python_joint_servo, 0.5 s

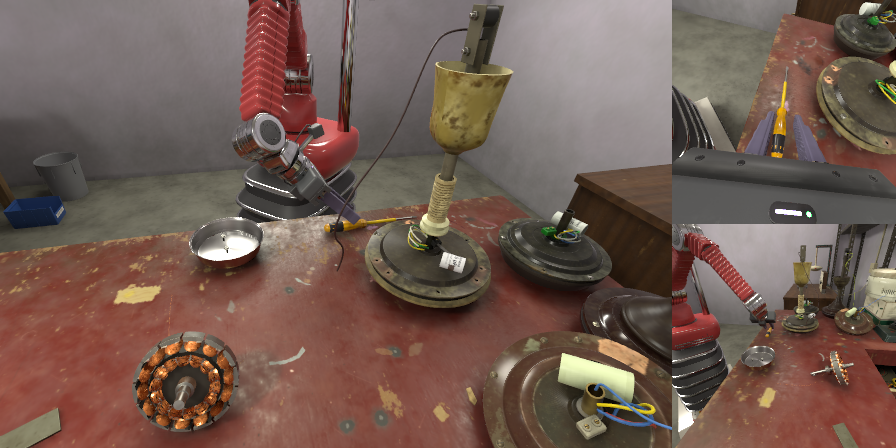R joints -29 44 90 46 70 44, 421 436 49, -51 48 -71, 66 75 3, 36. Camera 1030 728 479, -73 -39 -57, -50 87 4
arm.servo_j([-0.512, 0.770, 1.579, 0.802, 1.214, 0.769])
arm.gripper.move(0.036)

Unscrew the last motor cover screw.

arm.servo_j([-0.593, 0.664, 1.516, 0.583, 1.144, 0.832])
arm.gripper.move(0.000)
